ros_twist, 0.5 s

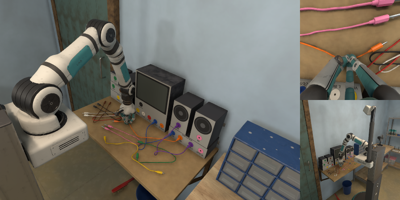R 561 128 19, 0 0 -100, 72 69 0, 1, tips 0 -9 149, 8 -3 151, 5 9 148, -4 5 150, -11 -3 148. Base. Camera -96 -623 853, 63 55 -55, 69 -72 7

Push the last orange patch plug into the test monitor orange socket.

twist: {linear: {x: 0.000, y: 0.000, z: 0.000}, angular: {x: 0.00, y: 0.00, z: 0.00}}
gripper: {position: 0.010}
thumb: {thumb_x: 0.000, thumb_y: 0.000, thumb_z: 0.000}
index: {index_x: 0.000, index_y: 0.000, index_z: 0.000}
middle: {middle_x: 0.000, middle_y: 0.000, middle_z: 0.000}
ring: {ring_x: 0.000, ring_y: 0.000, ring_z: 0.000}
little: {little_x: 0.000, little_y: 0.000, little_z: 0.000}
cmd_vel: {linear: {x: 0.000, y: 0.000}, angular: {z: 0.000}}
